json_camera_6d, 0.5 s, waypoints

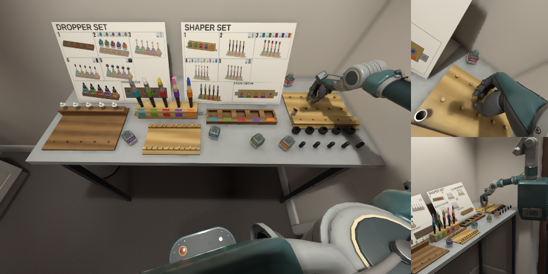R 458 -161 693, 0 55 83, 11 -83 55, 8, tips 15 35 124, 24 59 126, 5 58 125, -10 40 63, -21 40 57. Base. Camera 529, 0 -55 -83
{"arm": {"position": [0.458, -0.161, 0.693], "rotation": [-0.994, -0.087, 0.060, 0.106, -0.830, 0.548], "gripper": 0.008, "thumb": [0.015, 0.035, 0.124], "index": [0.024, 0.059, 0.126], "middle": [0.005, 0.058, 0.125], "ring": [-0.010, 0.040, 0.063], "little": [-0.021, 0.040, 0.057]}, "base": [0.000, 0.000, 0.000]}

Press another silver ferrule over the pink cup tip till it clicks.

{"arm": {"position": [0.402, -0.195, 0.636], "rotation": [-0.994, -0.087, 0.060, 0.106, -0.830, 0.547], "gripper": 0.000, "thumb": [0.016, 0.050, 0.119], "index": [0.022, 0.049, 0.123], "middle": [0.006, 0.050, 0.122], "ring": [-0.010, 0.041, 0.058], "little": [-0.021, 0.041, 0.053]}, "base": [0.000, 0.000, 0.000]}
